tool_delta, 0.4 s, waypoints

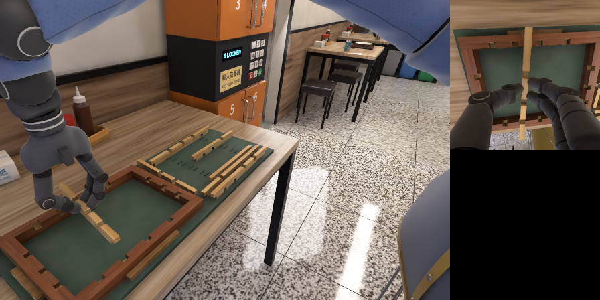R -292 387 429, 5 100 7, 64 -9 76, 6, tips 0 -15 175, 15 14 177, -15 14 177. Base. Camera 489, 2 50 86, 100 -4 0

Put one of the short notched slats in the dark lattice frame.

R486443499501501487494t500525487i500480491m500479491 B500500500
